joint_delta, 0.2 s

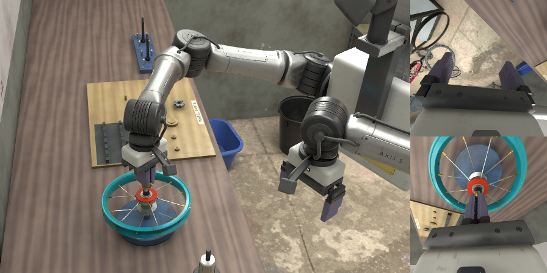R joints 107 33 -103 74 -76 90 -59, 631 -226 1005, 1 0 -100, 99 14 1, 3. L joints 122 32 -98 94 118 -97 62, 500 136 1140, 0 0 -100, 0 -100 0, 94. Torso joints 223. Base. Camera 1157 561 1830, -54 -60 -60, -77 64 5

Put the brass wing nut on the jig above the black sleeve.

R497501499502498497501497 B500500500
